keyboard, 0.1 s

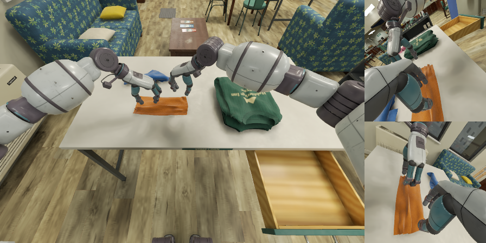R -7 511 553, 0 100 -3, -86 1 52, 46, tips 21 25 153, 30 91 155, 6 91 154. L -168 526 496, 1 100 0, -97 1 -22, 46, tips 21 -25 153, 30 -91 154, 6 -91 154. Base. Head 0 55. Camera 1424, 0 82 57, 100 0 0

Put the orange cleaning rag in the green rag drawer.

R> a13 f5 w7 q4 L> d5 f1 e2
